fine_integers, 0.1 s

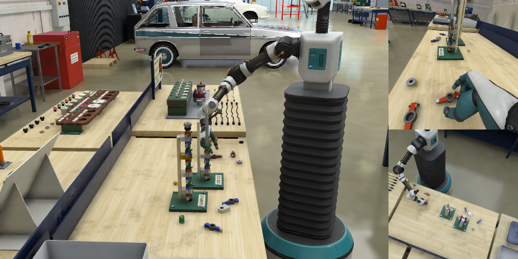R 336 -467 787, 5 50 -87, 100 -8 1, 31, tips 15 15 125, 15 79 126, 6 44 74, -10 40 66, -22 39 60. Base. Camera 2194 287 1587, -86 -40 -32, -42 91 -1
33643,-46741,78688,-20121,-18629,-5455,3114,1523,1516,12455,1527,7888,12587,595,4373,7441,-1018,4030,6584,-2157,3884,5961,0,0,0

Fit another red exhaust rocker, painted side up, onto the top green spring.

33915,-46604,78327,-20059,-18624,-5397,2399,1523,2016,12455,1527,7288,12587,595,4377,7453,-1023,4105,6583,-2141,3894,5975,22,-2,2
